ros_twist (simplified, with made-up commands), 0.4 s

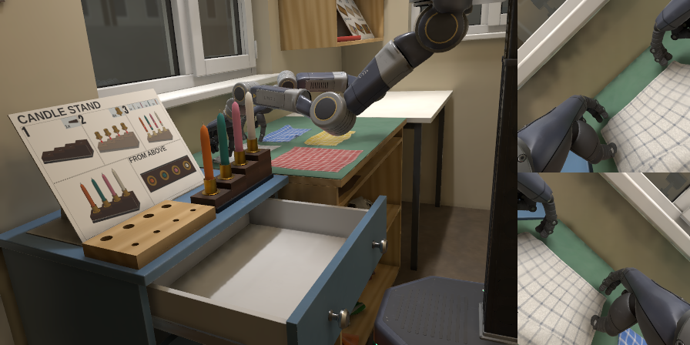R 721 -78 796, 13 1 -99, 99 10 13, 47, tips 15 16 125, 24 77 125, 6 78 125, -10 41 66, -21 39 59. L 732 124 797, 13 -3 -99, -97 21 -13, 47, tips 15 -16 125, 24 -78 125, 6 -78 126, -10 -40 66, -21 -39 59. Base. Camera 16 1287 1121, 43 -85 -29, -90 -43 -8

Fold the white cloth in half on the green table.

right_twist: {linear: {x: -0.037, y: 0.007, z: 0.002}, angular: {x: 0.01, y: -0.19, z: 0.00}}
right_gripper: {position: 0.047}
right_thumb: {thumb_x: 0.000, thumb_y: 0.000, thumb_z: 0.000}
right_index: {index_x: 0.000, index_y: 0.000, index_z: 0.000}
right_middle: {middle_x: 0.000, middle_y: 0.000, middle_z: 0.000}
right_ring: {ring_x: 0.000, ring_y: 0.000, ring_z: 0.000}
right_little: {little_x: 0.000, little_y: 0.000, little_z: 0.000}
left_twist: {linear: {x: -0.036, y: -0.003, z: 0.000}, angular: {x: -0.03, y: -0.17, z: 0.00}}
left_gripper: {position: 0.047}
left_thumb: {thumb_x: 0.000, thumb_y: 0.000, thumb_z: 0.000}
left_index: {index_x: 0.000, index_y: 0.000, index_z: 0.000}
left_middle: {middle_x: 0.000, middle_y: 0.000, middle_z: 0.000}
left_ring: {ring_x: 0.000, ring_y: 0.000, ring_z: 0.000}
left_little: {little_x: 0.000, little_y: 0.000, little_z: 0.000}
cmd_vel: {linear: {x: 0.000, y: 0.000}, angular: {z: 0.000}}
